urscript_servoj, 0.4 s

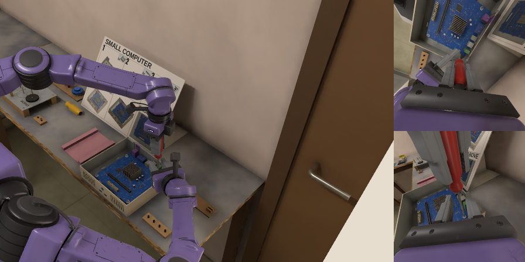R joints 55 60 97 100 151 25 -103, 543 -111 89, 40 86 -31, 91 -42 0, 32. L joints 100 -13 72 48 81 98 134, 545 -111 163, 0 0 -100, 96 29 0, 24. Torso joints 755. Base. Camera -56 -701 974, 60 45 -66, 65 -75 8
servoj([0.9631, 1.0435, 1.6974, 1.7417, 2.6366, 0.4349, -1.7901]) # right
rq_move(169) # right
servoj([1.7448, -0.2278, 1.2488, 0.8297, 1.4170, 1.7156, 2.3409]) # left
rq_move(191) # left
set_torso([0.755])
set_base([0.000, 0.000, 0.0000])

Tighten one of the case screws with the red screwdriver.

servoj([1.7775, -0.2212, 1.2614, 0.8378, 1.4272, 1.7476, 2.3265]) # left
rq_move(221) # left
set_base([0.000, 0.000, -0.0001])
